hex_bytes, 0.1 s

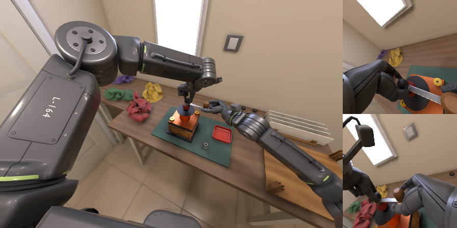R 152 342 393, -84 36 41, 44 0 90, 18, tips 12 18 105, 13 60 105, 5 36 62, -8 34 56, -18 33 50. L 75 337 437, 0 100 0, 42 0 -91, 15, tips 12 -20 104, 13 -56 105, 6 -38 53, -8 -35 47, -18 -35 43. Base. Camera 572, 0 70 71, 100 0 0

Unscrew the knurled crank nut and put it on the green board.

800800800800800800C86800800800800800800800800800800800800800800800800800800800800800CC38008008007FA7EE802800800800800800800800800800800800800
